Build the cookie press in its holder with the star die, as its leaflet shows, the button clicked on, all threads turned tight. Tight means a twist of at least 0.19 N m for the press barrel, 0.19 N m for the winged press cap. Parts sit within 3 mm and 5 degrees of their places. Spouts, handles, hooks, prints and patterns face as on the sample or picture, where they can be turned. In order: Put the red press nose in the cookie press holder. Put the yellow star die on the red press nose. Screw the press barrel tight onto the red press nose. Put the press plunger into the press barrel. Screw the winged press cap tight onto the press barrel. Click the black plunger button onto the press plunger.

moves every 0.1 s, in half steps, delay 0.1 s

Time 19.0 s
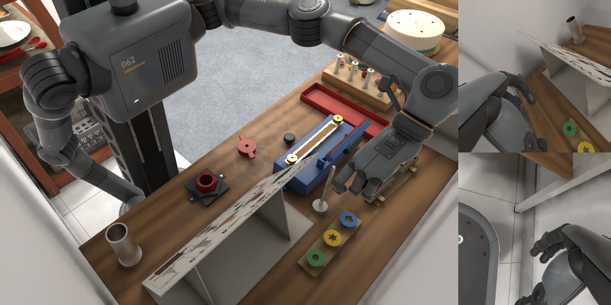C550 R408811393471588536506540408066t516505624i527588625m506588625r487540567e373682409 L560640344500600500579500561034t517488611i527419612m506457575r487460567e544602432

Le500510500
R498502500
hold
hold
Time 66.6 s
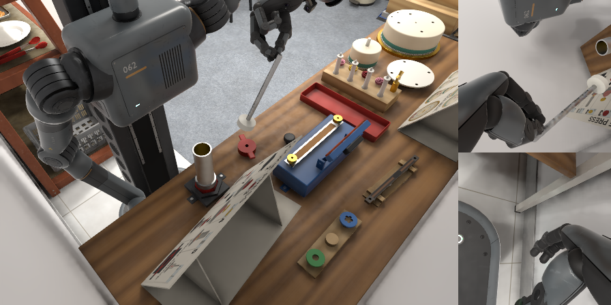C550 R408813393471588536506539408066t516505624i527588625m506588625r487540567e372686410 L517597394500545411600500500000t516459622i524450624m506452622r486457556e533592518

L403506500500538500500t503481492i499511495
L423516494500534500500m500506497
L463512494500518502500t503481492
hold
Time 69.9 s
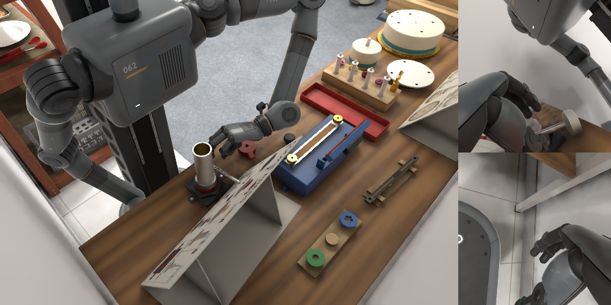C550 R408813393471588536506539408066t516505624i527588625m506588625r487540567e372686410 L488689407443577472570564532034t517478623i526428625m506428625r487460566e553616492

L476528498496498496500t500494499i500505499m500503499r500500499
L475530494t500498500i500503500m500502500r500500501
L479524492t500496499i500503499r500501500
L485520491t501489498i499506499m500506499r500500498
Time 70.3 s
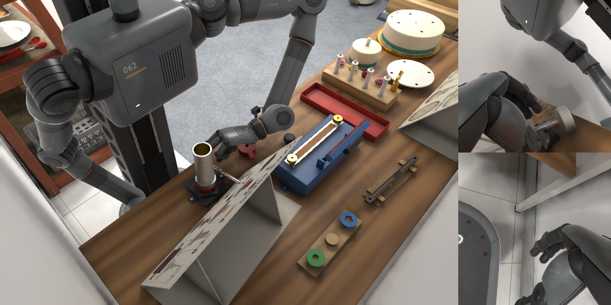C550 R408813393471588536506539408066t516505624i527588625m506588625r487540567e372686410 L484693406444577470571563531028t517475623i525431624m506429624r487460566e553620491

L489516495t500499500i500501500m500501500r500499500
L494508497t500493499i500504500m500504499r500499499
Lt499506502i500496501m500499501r500500502
hold
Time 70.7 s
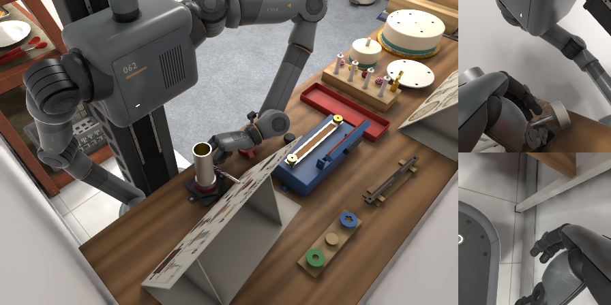C550 R408813393471588536506539408066t516505624i527588625m506588625r487540567e372686410 L482697405444577470571563531021t517471622i525434624m506432624r487459566e554623488

hold
Lt500498500i500503500m500502500
Lt500494500i499506500m500505500
L498502500t500493500m500505500
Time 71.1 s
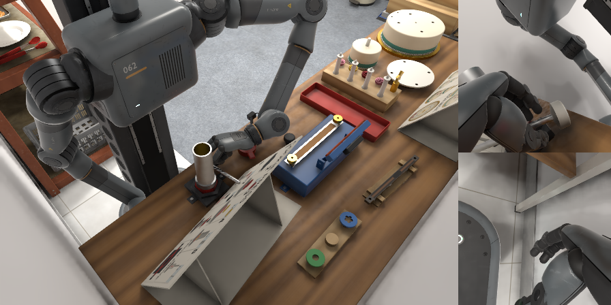C550 R408813393471588536506539408066t516505624i527588625m506588625r487540567e372686410 L482697405444577470571563531024t517473624i525433625m506433625r487460567e554623488

L500500500t500495500i499506500m500505500
L500492500t500495500i499506500m500505500
L502480502t500495500i499506500m500505500
L511470505t500495500i499506500m500505500
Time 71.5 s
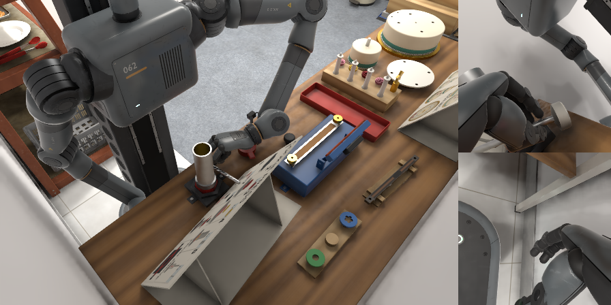C550 R408813393471588536506539408066t516505624i527588625m506588625r487540567e372686410 L482695405444577470571563531010t517467624i525441625m506439625r487460567e554623488

L519462506t500495500i499506500m500505500
L521458508t500495500i499506500m500505500
L521460508t500495500m500505500
L517468508t500496499i500504499m500502499r500500499
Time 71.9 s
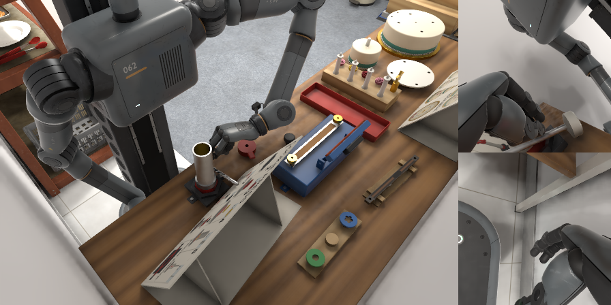C550 R408813393471588536506539408066t516505624i527588625m506588625r487540567e372686410 L486687406445577470571563531000t517461624i524447626m506445625r487460567e553617493

L513478505t501489496i499507497m500505497r500500498
L506488501t502486495i499507497m500506497r500500497
Lt502488496r500500497
L500500500t501497499i500502499m500501501r500500497
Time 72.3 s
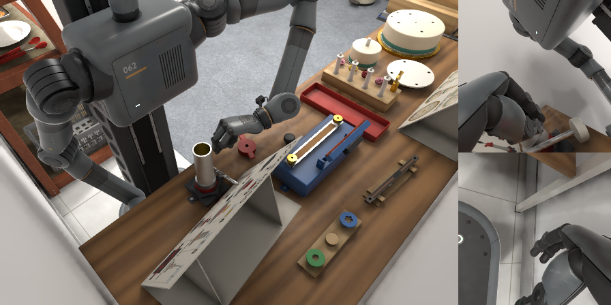C550 R408813393471588536506539408066t516505624i527588625m506588625r487540567e372686410 L488683407444577470571563531000t516457623i524448625m506449623r487460565e552613496

Li500503499r500500497
Li500503499
Lt500502500i500498500m500496500r500500499
Lt500510500i501490500m500489500r500500503
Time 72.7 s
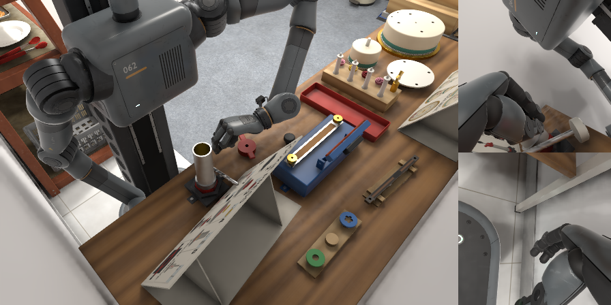C550 R408813393471588536506539408066t516505624i527588625m506588625r487540567e372686410 L488683407444577470571563531000t516459623i524448625m506449624r487460562e552613496

Lt501514500i501486500m500485500r500500505
Lt501513500i501487499m500487500
hold
Lt500504500i500497500
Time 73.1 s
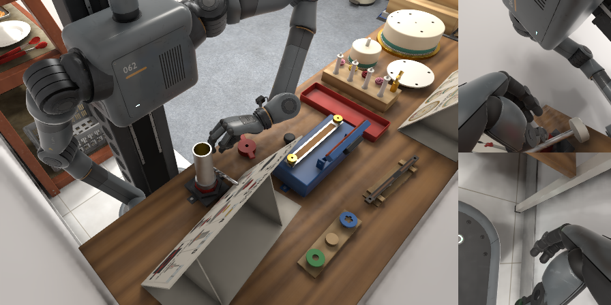C550 R408813393471588536506539408066t516505624i527588625m506588625r487540567e372686410 L488683407444577470571563531021t517471623i525435624m506434624r487460566e552613496

hold
L498502500
L494518499498500502500
L488534497496500504500
L481546496494500505500e508536477
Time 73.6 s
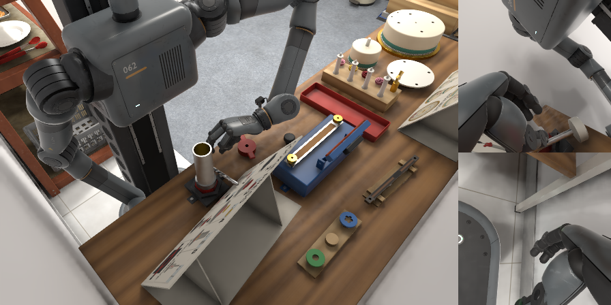C550 R408813393471588536506539408066t516505624i527588625m506588625r487540567e372686410 L487684407444577469571564531025t517474623i525433625m506432624r487460566e552614495

L477550494496500504500e507540471
L479542492498500502500e506532475
L481528492
L485518493500500500500
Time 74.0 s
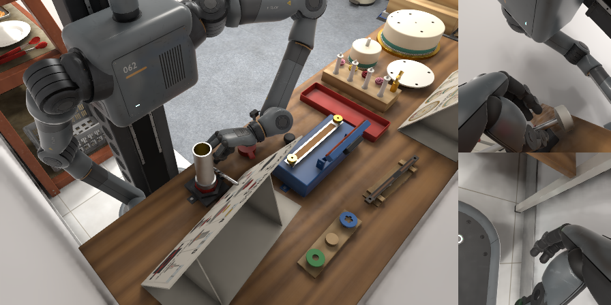C550 R408813393471588536506539408066t516505624i527588625m506588625r487540567e372686410 L483694406441574467568567529025t517474623i525433625m506432624r487460566e554622489

L489512495
L494506497
L498502498
hold
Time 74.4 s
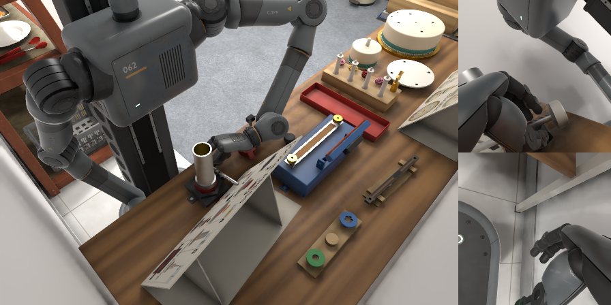C550 R408813393471588536506539408066t516505624i527588625m506588625r487540567e372686410 L480697404441574468568567529025t517474623i525433625m506432624r487460566e554625487

hold
Lt500495500i499506500m500504500
hold
Lm500504500
Lt500496500i499506499m500504500
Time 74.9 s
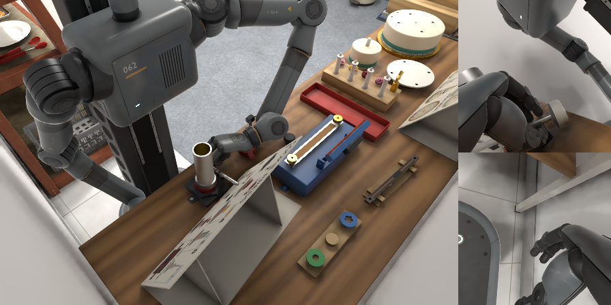C550 R408813393471588536506539408066t516505624i527588625m506588625r487540567e372686410 L480697404441574467568567529017t517470623i525438625m506436624r487460566e554625487

Lt500497500i499506499m500504500
Lt500497500i500505500m500504500
Lt500496500i500499500m500504500
Lm500504500
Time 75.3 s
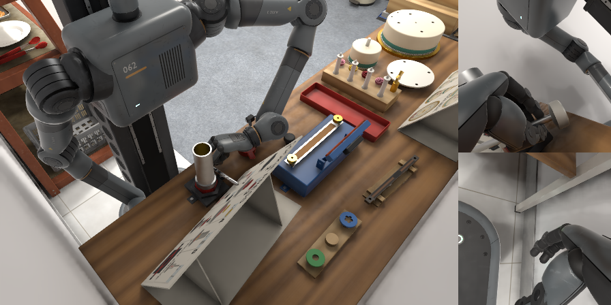C550 R408813393471588536506539408066t516505624i527588625m506588625r487540567e372686410 L480697404441574467568567529009t517467623i524442625m506440624r487460566e554625487

Lt500496500m500504500
Lt500501500m500502500
Lt500493498i500505499m500503498r500500499
Lt501484494i499509497m500507496r500500497
Lt503477491i499512496m500510495
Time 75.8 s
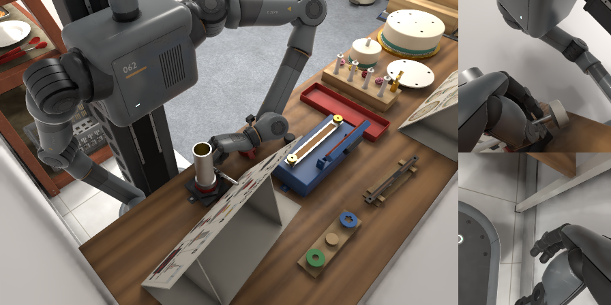C550 R408813393471588536506539408066t516505624i527588625m506588625r487540567e372686410 L480697404441574467568567529007t517465623i525440624m506442625r487460566e554625487

Lr500500497
Li499511496r500500497
hold
Lt503480492r500500497
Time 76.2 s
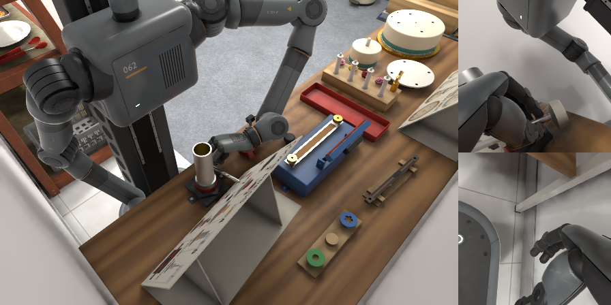C550 R408813393471588536506539408066t516505624i527588625m506588625r487540567e372686410 L480697404441574467568567529003t517462623i525442624m506444624r487460563e554625487

Lr500500497
hold
L502496502r500499497
L504488502
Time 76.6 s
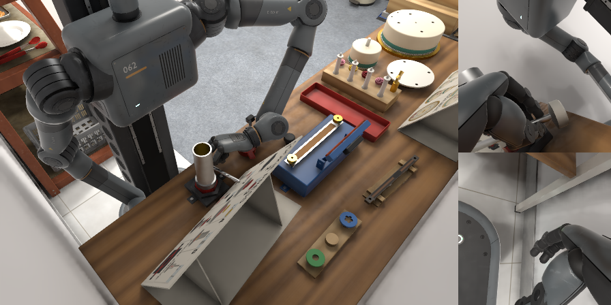C550 R408813393471588536506539408066t516505624i527588625m506588625r487540567e372686410 L480697404441574467568567529003t517462623i525442624m506444624r487460559e554625487

L508476503
L515464507
L519458508r500499499
L521458510
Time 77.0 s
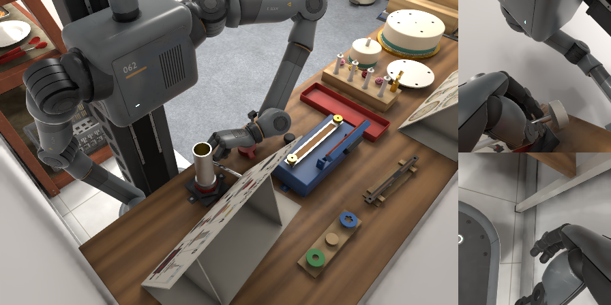C550 R408813393471588536506539408066t516505624i527588625m506588625r487540567e372686410 L482692405441574467569567529003t517462623i525442624m506444624r487459557e554621490

L519464508
L515474505
L508484503
L504492502
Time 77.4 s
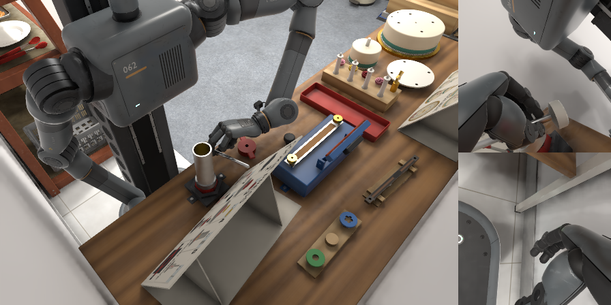C550 R408813393471588536506539408066t516505624i527588625m506588625r487540567e372686410 L486685407441574467569567529003t517462623i525442624m506444624r486458556e552616494

hold
hold
hold
L500500500491504495500
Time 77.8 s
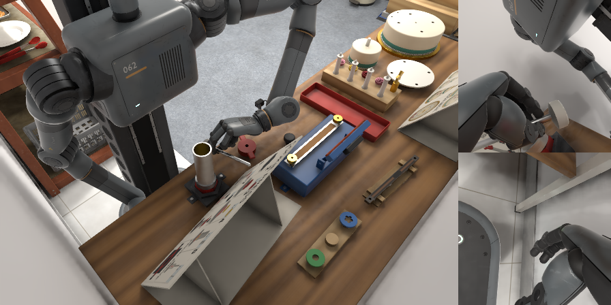C550 R408813393471588536506539408066t516505624i527588625m506588625r487540567e372686410 L487684407441574467568567529003t517462623i525442624m506444624r486458556e552615495

L500500502485506487500
L500500504476508478500
L501500506467510473500
L503500508463512472500
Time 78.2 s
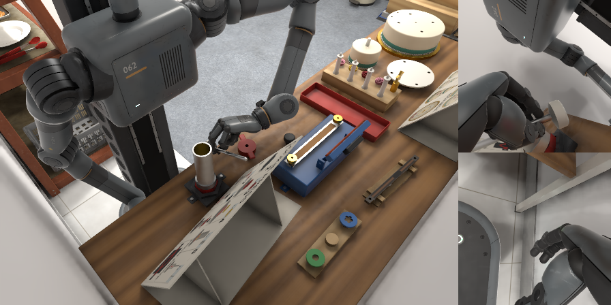C550 R408813393471588536506539408066t516505624i527588625m506588625r487540567e372686410 L487684407449575459578561516003t517462623i525442624m506444624r486458556e552614496

L503502508459514470500
L503504508457514470500
L503504508457514472500
L505506508457514472500
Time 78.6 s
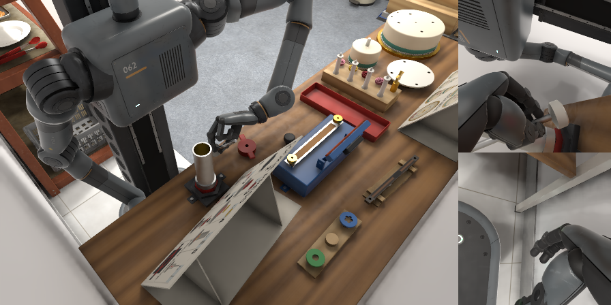C550 R408813393471588536506539408066t516505624i527588625m506588625r487540567e372686410 L488684408460570441590543490003t517462623i525442624m506444624r486458556e550613501

L507508507455514474500e491494515
L507510507455514476500
L507514507457514476500
L507518509462512482500
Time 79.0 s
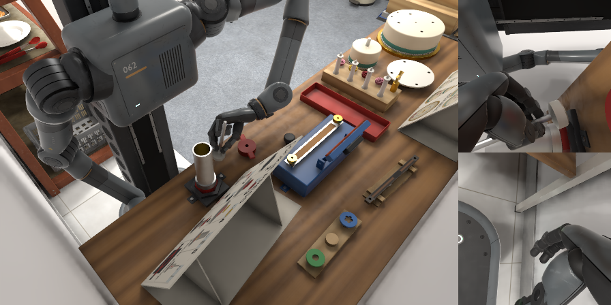C550 R408813393471588536506539408066t516505624i527588625m506588625r487540567e372686410 L490686409466554423594517470003t517462623i525442624m506444624r486458556e548612505

L509522507471508487500
L506524503481506490500
L502524502489504495500
L502514502494502499500
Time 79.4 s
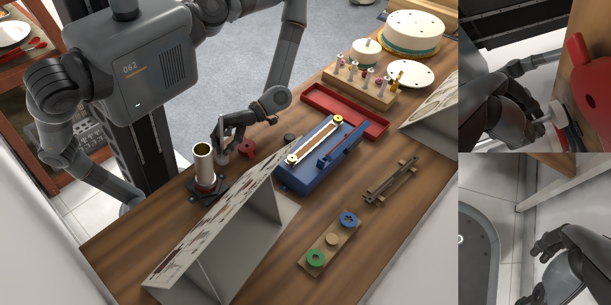C550 R408813393471588536506539408066t516505624i527588625m506588625r487540567e372686410 L491690410465541416593501462003t517462623i525442624m506444624r486458556e547615507

L500504500498500498500
L500500500
hold
L500500500
L500504500502500500500
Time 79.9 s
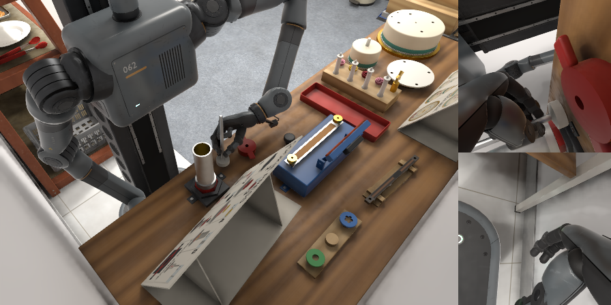C550 R408813393471588536506539408066t516505624i527588625m506588625r487540567e372686410 L491692411465540415592500462003t517462623i525442624m506444624r486458556e547616507

L500508500
L500510500502500500500
L500510500i499512496r500499500
L500510500
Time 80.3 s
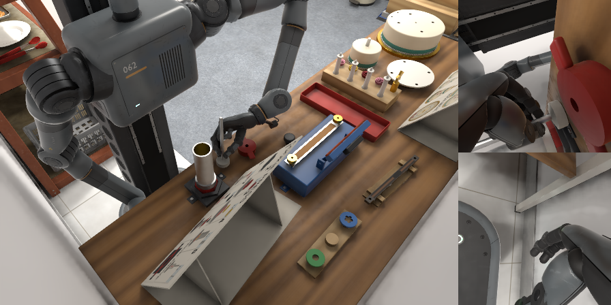C550 R408813393471588536506539408066t516505624i527588625m506588625r487540567e372686410 L491693411465541416592500462003t517462623i525442624m506444624r486458556e547617506

L500508500
L500506500
L500506500
L500506500
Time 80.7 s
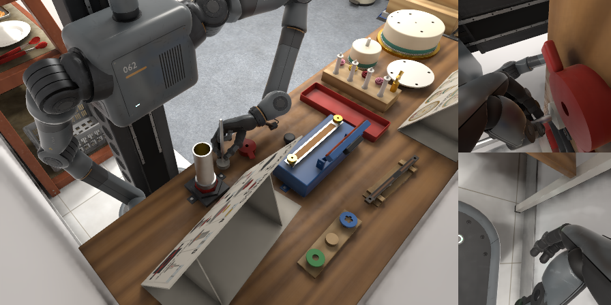C550 R408813393471588536506539408066t516505624i527588625m506588625r487540567e372686410 L491695411465542416592500462003t517462623i524442625m506444624r486457556e548618506

L500498500
hold
hold
hold
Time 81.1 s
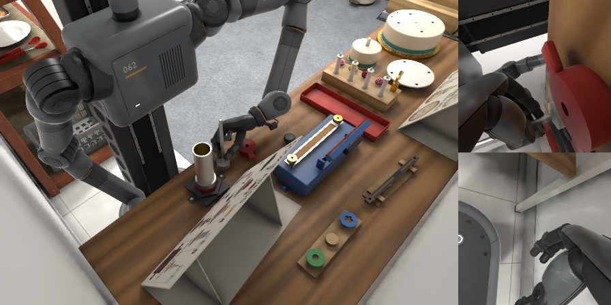C550 R408813393471588536506539408066t516505624i527588625m506588625r487540567e372686410 L491695411465542416592500462003t517462623i524442625m506444624r486457556e548618506

L500500500
hold
Lt502489496i499507497m500505498
Lt500499500i500501500m500501500
Lt500501500i500499500m500499500
Lt500501500i500498500m500498500
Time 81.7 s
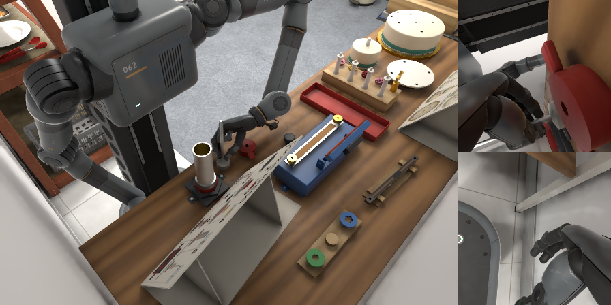C550 R408813393471588536506539408066t516505624i527588625m506588625r487540567e372686410 L491695411465542416592500462005t517464623i525441625m506443624r486457556e548618506

Lt500501500i500498500m500498500
Lt500502500i500497500m500497500
Lt500508500i501493500m500492500r500501503
Lt500511500i501491500m500490500r500501505
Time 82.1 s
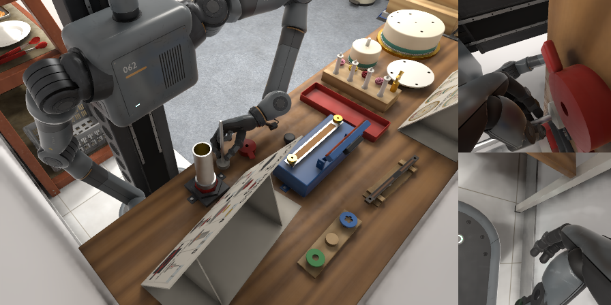C550 R408813393471588536506539408066t516505624i527588625m506588625r487540567e372686410 L491695411465542416592500462010t517466623i525439625m506440624r486457556e548618506

Lm500491500r500501505
Lr500501505
Lr500501505
Lr500501504
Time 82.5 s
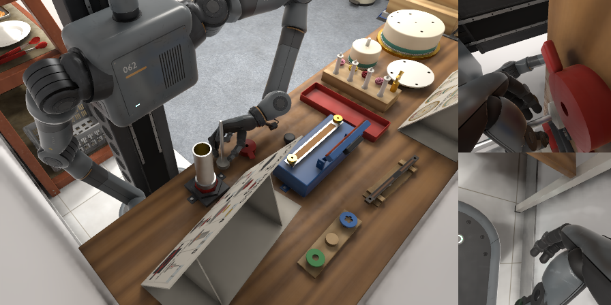C550 R408813393471588536506539408066t516505624i527588625m506588625r487540567e372686410 L491695411465542416592500462029t516476623i526430625m506430624r487458562e548618506

L500496500r500501503
L502488504498504500500r500501502
L504476504496510502500
L504466504492516505500
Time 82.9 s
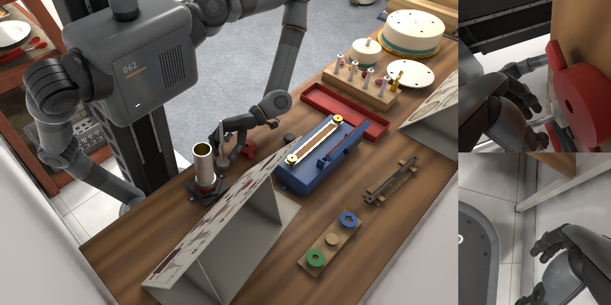C550 R408813393471588536506539408066t516505624i527588625m506588625r487540567e372686410 L492693411463541416592500460030t516476623i526430625m506430624r487460566e547617506

L504456502490520505500
L504442500490520505500
L502432498490518505500
L500430498492516505500
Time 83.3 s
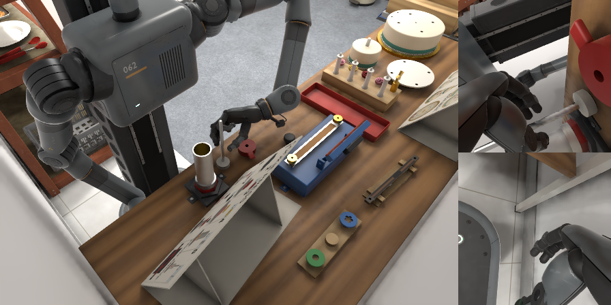C550 R408813393471588536506539408066t516505624i527588625m506588625r487540567e372686410 L492682411450534420585500447030t516476623i526430625m506430624r487460567e547614506

L500434498494514505500
L500444498494510505500
L500456498496506502500
L500470500498506502500
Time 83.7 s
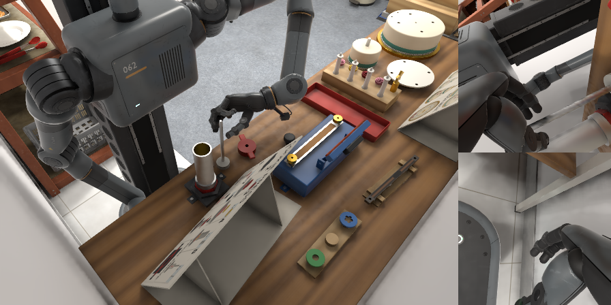C550 R408813393471588536506539408066t516505624i527588625m506588625r487540567e372686410 L492668411442529423580500440030t516476623i526430625m506430624r487460567e546610507

L500482500
hold
L500498500498500500500
hold
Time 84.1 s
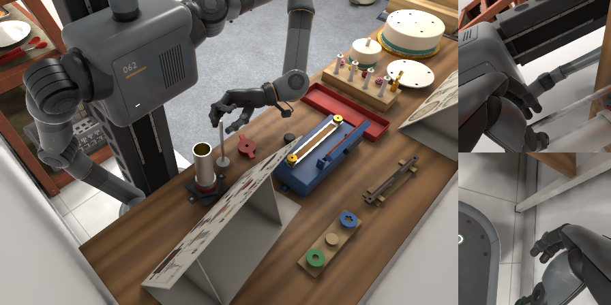C550 R408813393471588536506539408066t516505624i527588625m506588625r487540567e372686410 L492665411441528425579500438030t516476623i526430625m506430624r487460567e546608507

hold
L500500496t500496500i500504500m500504500
L497500494t501494499i500503499m500502499r500500499
Lt500499500i500502500m500501500r500499500
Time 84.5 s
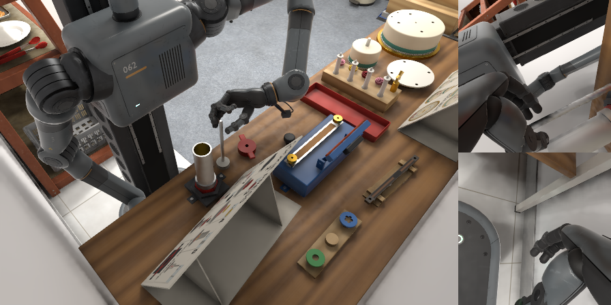C550 R408813393471588536506539408066t516505624i527588625m506588625r487540567e372686410 L492665411441527424579500438027t517475623i525432625m506432624r487460567e546608507

L500500498t500497500i500502500m500501500r500499500
L500500498t501490498i500506499m500505499r500500498
Lt500501500i500501500m500500501r500501500
Lt501492498i500504499m500504499r500500499
